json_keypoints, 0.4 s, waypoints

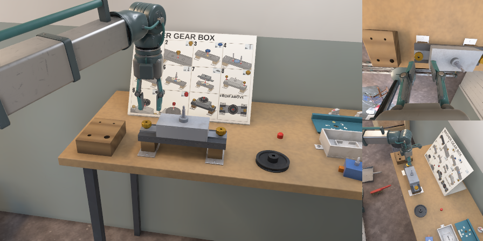R 705 -296 140, 2 0 -100, 10 -99 1, 36. Camera -53 -495 507, 87 13 -47, 16 -99 2
{"arm": {"points": [702.2, -295.7, 259.7, 702.2, -268.0, 139.6, 707.8, -324.2, 139.9]}}

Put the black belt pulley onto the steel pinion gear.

{"arm": {"points": [673.1, -392.1, 291.7, 696.2, -366.5, 172.6, 696.1, -428.4, 175.4]}}
